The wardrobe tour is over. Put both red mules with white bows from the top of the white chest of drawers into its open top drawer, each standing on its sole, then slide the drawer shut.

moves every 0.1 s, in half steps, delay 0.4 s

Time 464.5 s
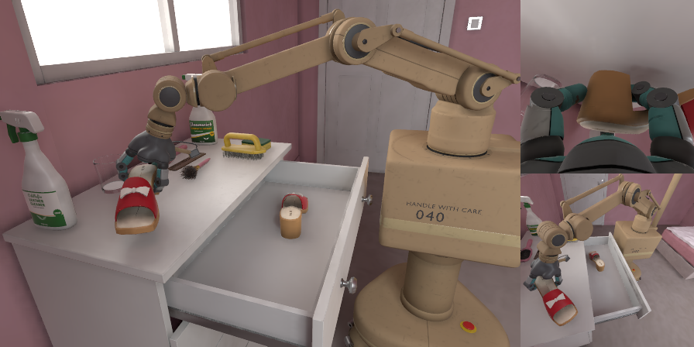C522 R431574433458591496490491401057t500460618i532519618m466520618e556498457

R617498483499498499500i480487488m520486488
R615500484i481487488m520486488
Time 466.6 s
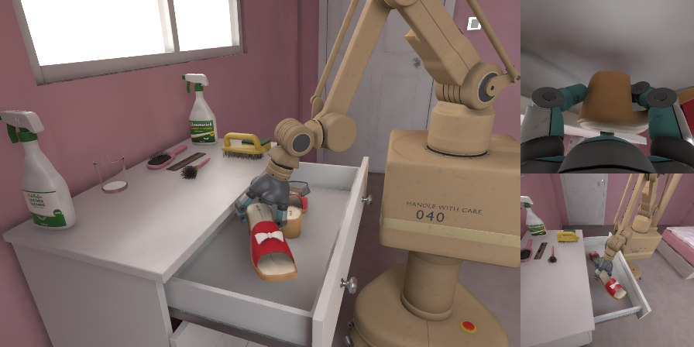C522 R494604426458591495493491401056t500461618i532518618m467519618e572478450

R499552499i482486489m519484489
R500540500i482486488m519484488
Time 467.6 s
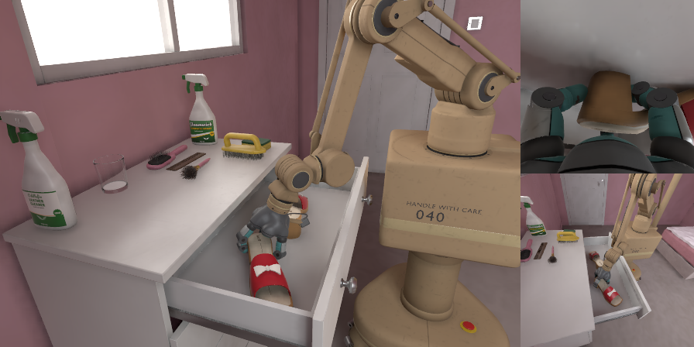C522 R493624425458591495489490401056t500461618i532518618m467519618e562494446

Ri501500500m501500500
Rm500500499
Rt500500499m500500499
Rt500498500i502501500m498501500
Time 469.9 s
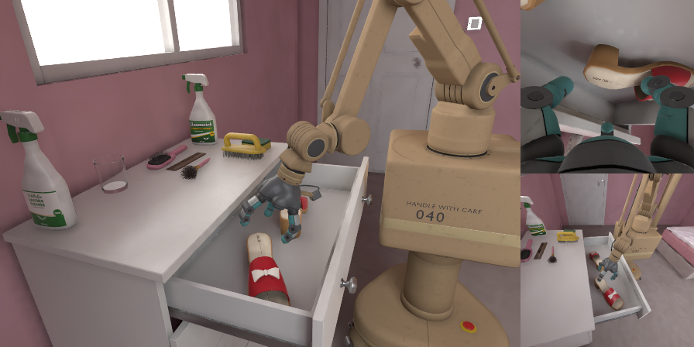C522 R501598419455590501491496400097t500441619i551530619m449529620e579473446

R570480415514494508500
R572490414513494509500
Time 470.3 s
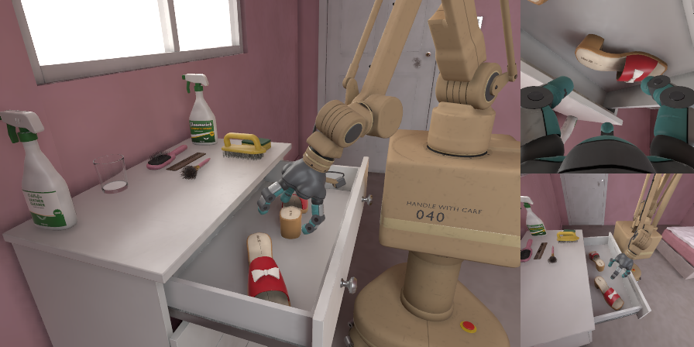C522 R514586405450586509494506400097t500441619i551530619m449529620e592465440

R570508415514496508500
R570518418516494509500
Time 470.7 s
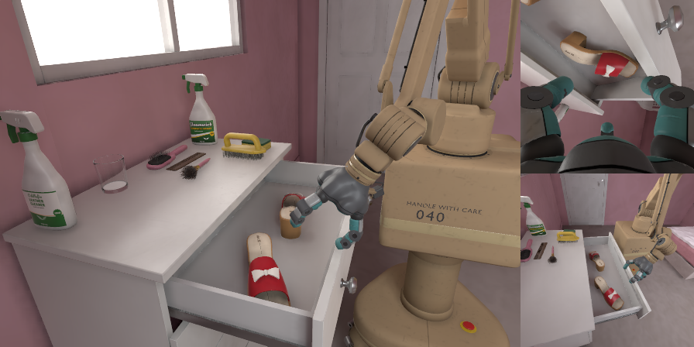C522 R530585385444581516497517401097t500441619i551530619m449529620e600467429

R538582456514496508500
R519596477513496507500
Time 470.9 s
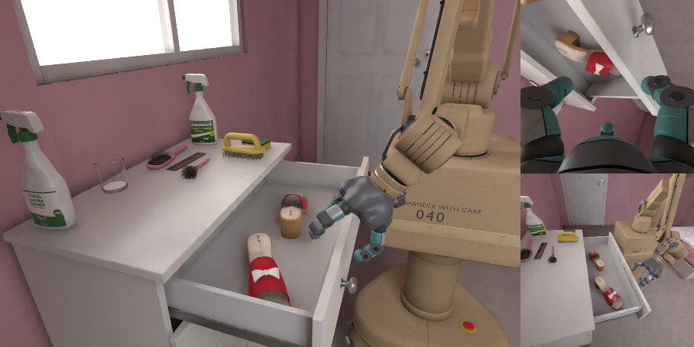C522 R538588376441578519498523403097t500441619i551530619m449529620e603470423

R507596493512496505500
R496580502507498504500
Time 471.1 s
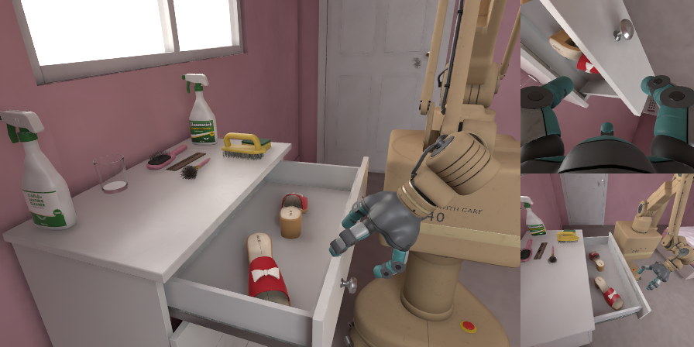C522 R542592371439576522499527404097t500441619i551530619m449529620e605476415

R489558506504498501500
R492532506
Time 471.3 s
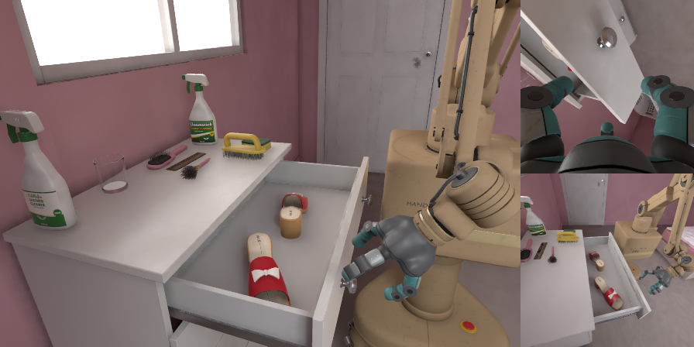C522 R544605368436572525499533406097t500441619i551530619m449529620e604485407

hold
hold
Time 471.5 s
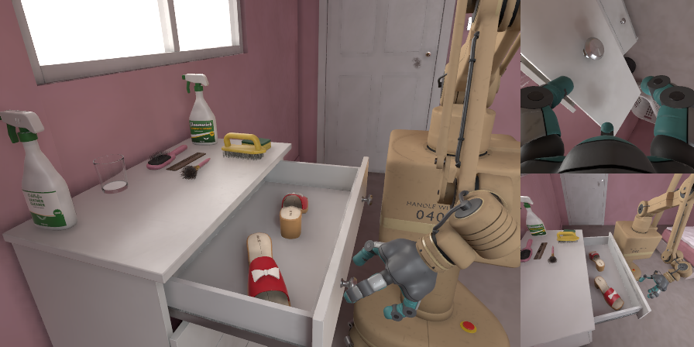C522 R544611368434571526500535406097t500441619i551530619m449529620e602494402

hold
R485498505
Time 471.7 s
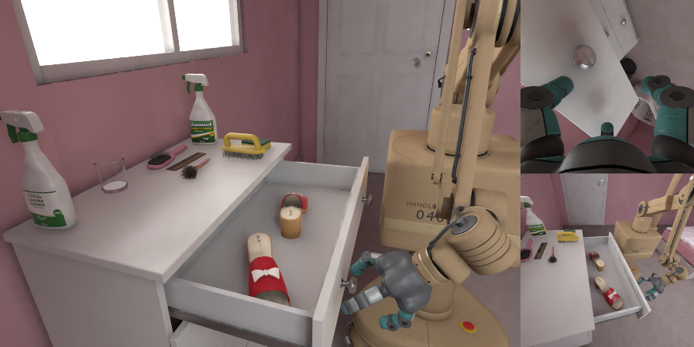C522 R543616369434571527500535407097t500441619i551530619m449529620e601497401

R472498510
R464500516
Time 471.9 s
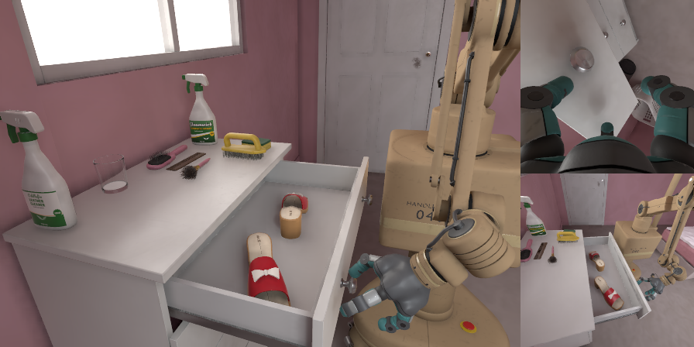C522 R543616369435571527500535406097t500441619i551530619m449529620e601497401

R458500519
R437500526
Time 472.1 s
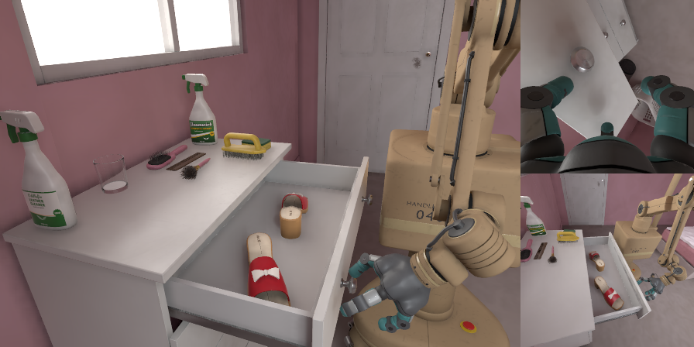C522 R541615370435571527500535406097t500441619i551530619m449529620e600497401

R418500533
R405500540m499501500
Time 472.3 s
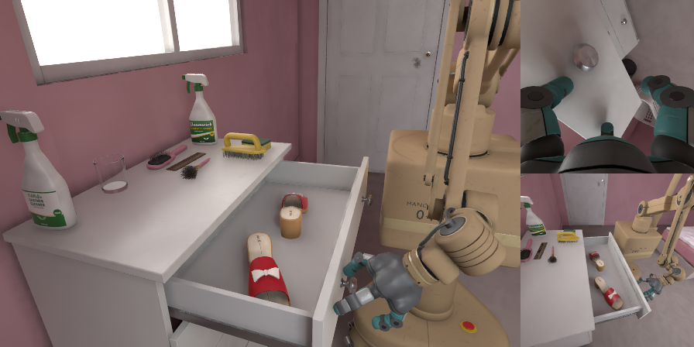C522 R539616370435571527500535406097t500441619i551530619m449529620e599497402

R401500542
R400500543t500499500
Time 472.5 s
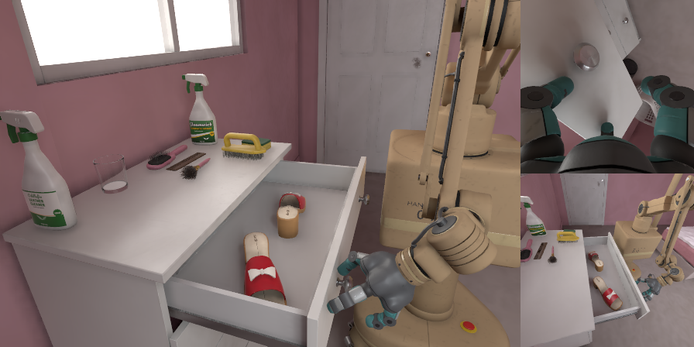C522 R535616372435571527500535406097t500441619i551530619m449529619e596498403

R401500542t500498501
R402500541m498501501
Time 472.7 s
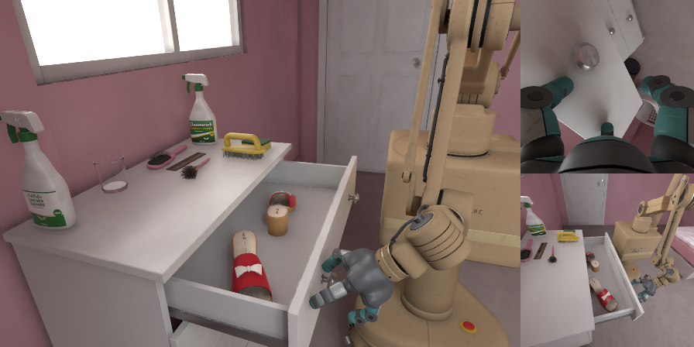C522 R526615376435571527500535406097t500441619i551530619m449529619e591498406

R402500541
R401500542
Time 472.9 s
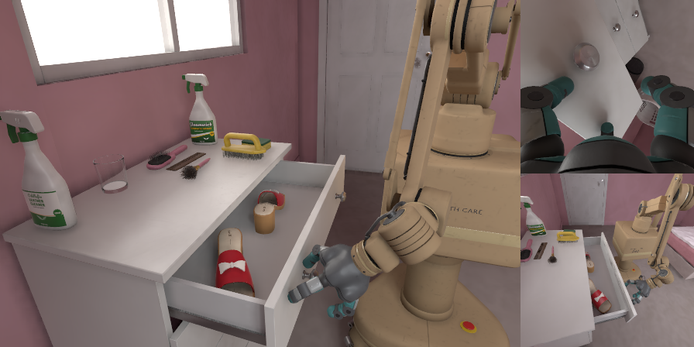C522 R516615380435571527500535407097t500442619i551530619m449529619e586499409

R400500543t500497500
R401500542m497502500
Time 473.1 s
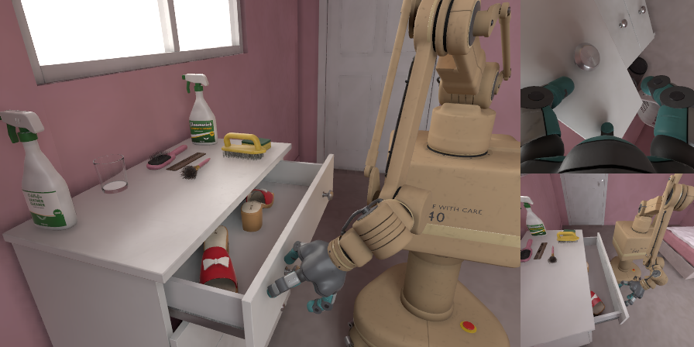C522 R507615384435571527500536407097t500442620i551530619m449529619e581500413

R405500540
R419500537t500496500
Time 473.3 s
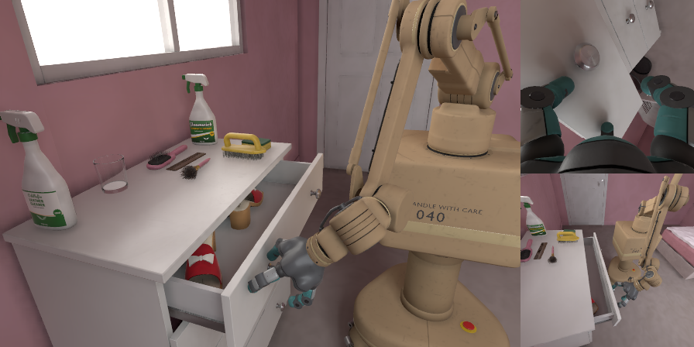C522 R495615388435571527500536407096t500442620i551530619m450529620e577501416

R433500531
R449500523
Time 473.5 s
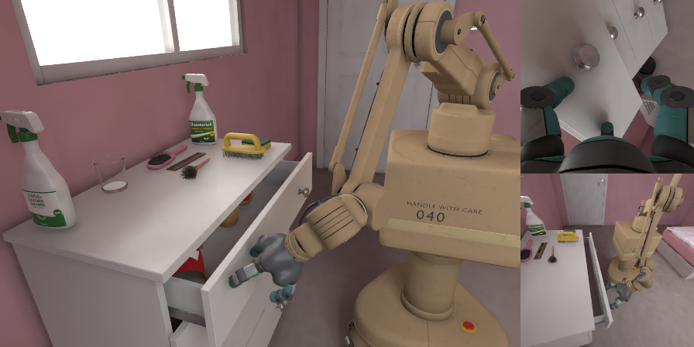C522 R488615391435571527500535407096t500442620i551530619m450529620e573503419

R461500518m497502499
R468500517t500495499
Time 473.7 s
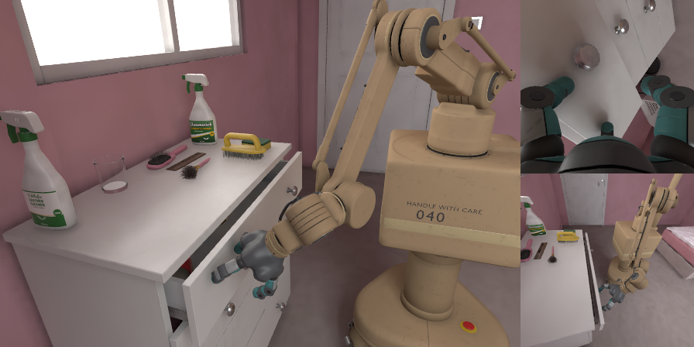C522 R478615395435571527500535407097t500442620i551530619m449529620e569505422

R474500514
R483500509
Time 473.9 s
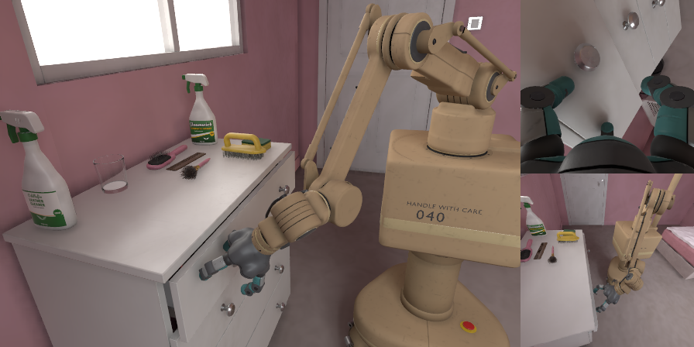C522 R474615397435571527500535406097t500442620i551530619m449529620e567507424

hold
hold
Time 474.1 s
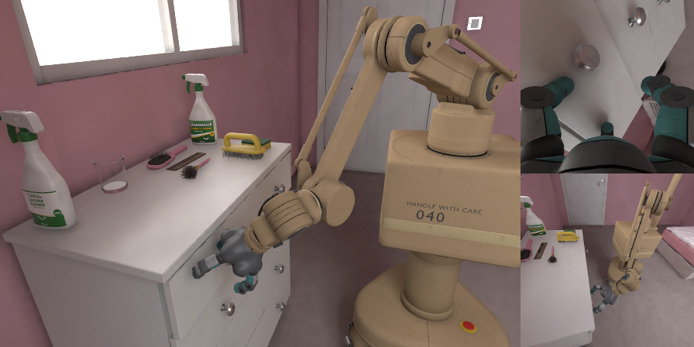C522 R471615398435571527500536407098t500441620i551530619m448530619e566507425

R515494495
R539486484t500498500
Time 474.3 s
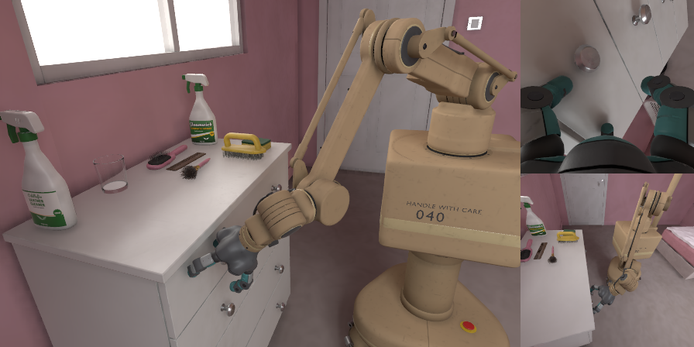C522 R470616398435571527500535406099t500440619i551530619m448530619e566508426

R563470474t500501500m500500501
R574456470t500503500m502499500
R570444472
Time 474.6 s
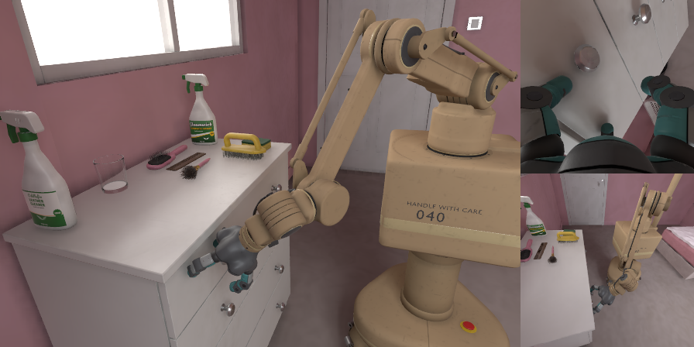C522 R471615398435571527500535406101t500438619i551530619m447530619e566507425

R561438475m502499500
R547444481
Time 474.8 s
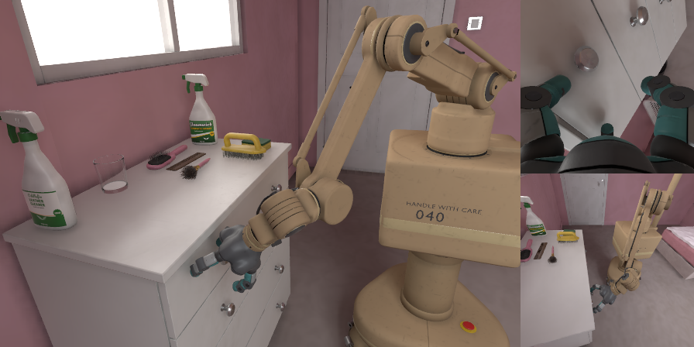C522 R475614397435571527500535406102t500438619i551530619m447531619e569503424

R535458486
R517478494
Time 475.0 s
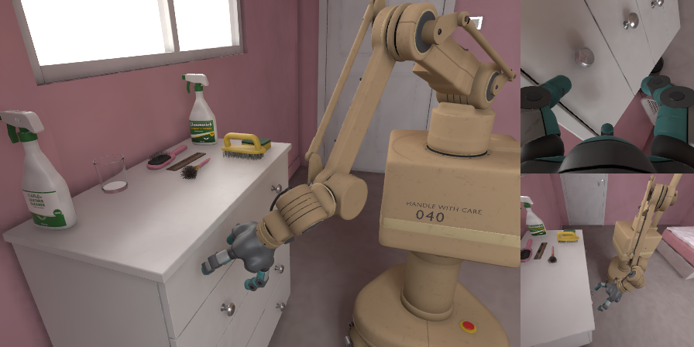C522 R483609393434571526500535406100t500439619i551530619m447530619e573497423

R506492497
R500498500
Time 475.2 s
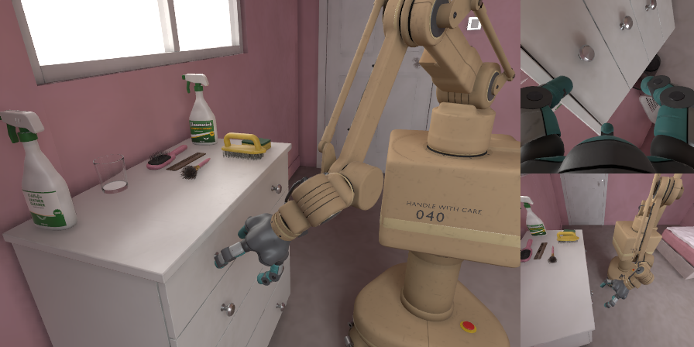C522 R489602391435571526500535406098t500440619i551530619m448530619e578491422

hold
hold
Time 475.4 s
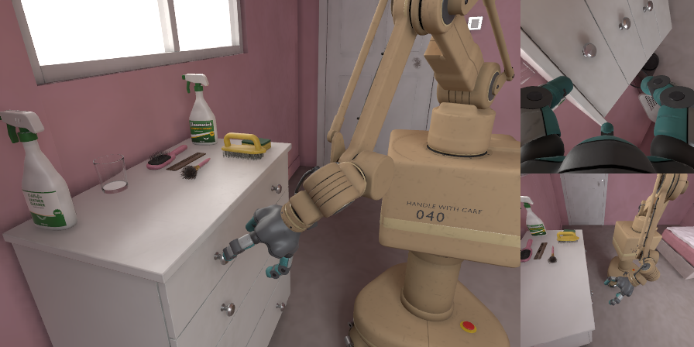C522 R492598390435571527500535406098t500440619i551530619m449530619e579489423

hold
hold
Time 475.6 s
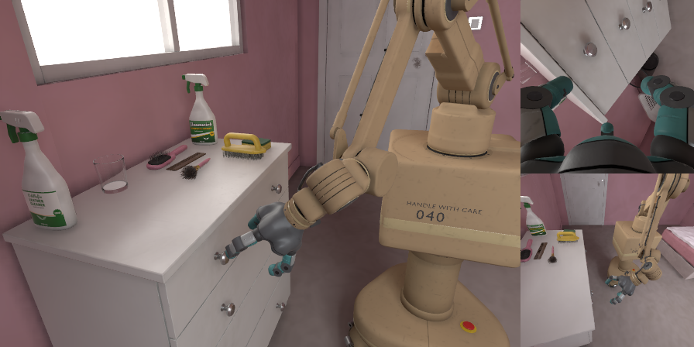C522 R492598389435571527500535406098t500440619i551530619m449530619e580489423

hold
hold
